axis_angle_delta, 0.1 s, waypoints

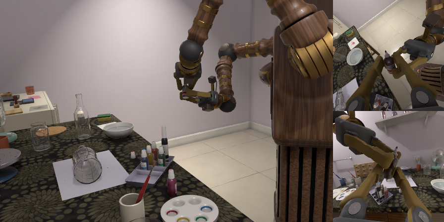R 437 11 205, 61 72 32, 78 -49 -39, 26. L 441 5 238, 31 -70 -64, -93 -36 -6, 23. Camera 148 1036 418, 33 -91 -25, -94 -33 -6

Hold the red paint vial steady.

right position: 0.0 0.0 0.1; rotation: -0.73 0.68 -0.07 0.8; gripper: 1.8
left position: 0.0 0.0 0.1; rotation: 0.80 -0.59 -0.01 0.5; gripper: 1.8
